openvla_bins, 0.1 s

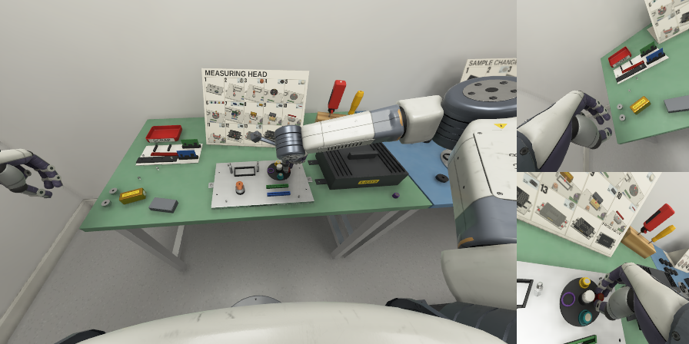R 107 -18 632, 0 66 75, 43 -68 59, 10, tips 14 33 125, 24 57 126, 6 59 125, -10 42 59, -21 40 54. L -481 37 394, -1 65 76, 28 73 -63, 12, tips 15 -33 124, 24 -61 126, 6 -61 125, -10 -40 66, -22 -39 60. Base. Head -5 49. Camera 510, 0 -66 -76

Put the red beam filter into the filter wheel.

128 128 128 128 128 128 0 128 124 129 128 130 129 128 129 129 128 128 128 128 128 128 128 128 128 128 128 128 34 128 128 128 128 128 128 128 128 128 128 128 128 128 128 128 128 128 128 128 128
